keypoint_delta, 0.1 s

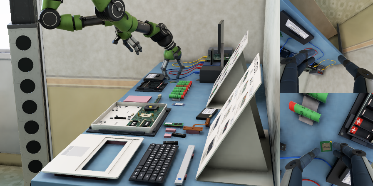R 153 471 2102, 0 100 0, -97 0 -24, 32, tips 0 -25 145, 12 24 146, -12 25 147. L -38 366 2299, 48 84 25, -52 5 85, 59, tips 0 39 146, 12 -37 147, -12 -37 147. Base. Camera 503, -1 26 97, 100 3 0

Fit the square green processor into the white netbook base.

R500515499491500498509500502t500505500i500496500m500494500 L500500500498500504503500497t500501500i500500500m500500500
